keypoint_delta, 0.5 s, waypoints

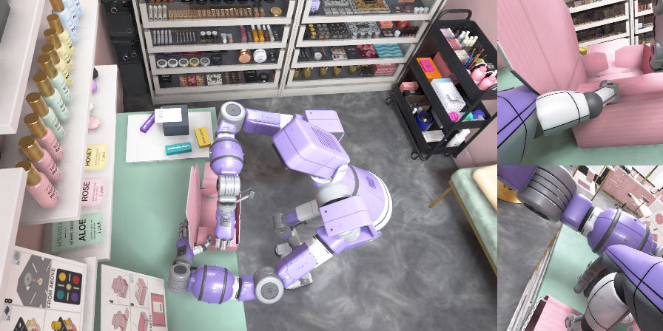R 28 1243 483, 0 100 0, -8 0 -100, 33, tips 16 25 123, 21 71 125, 4 74 125, -12 75 122. L -82 1346 483, 31 90 30, 31 21 -93, 69, tips 81 -64 82, 28 -143 98, 4 -153 102, -17 -142 101. Base. Camera 2180, 7 84 54, 100 -8 0

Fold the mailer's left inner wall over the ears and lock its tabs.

R496540496501500508500500493t499494501i500504500m500500500r500500500 L502508498499502495497499504t496505507i500500500m500500500r500500500 B500500500
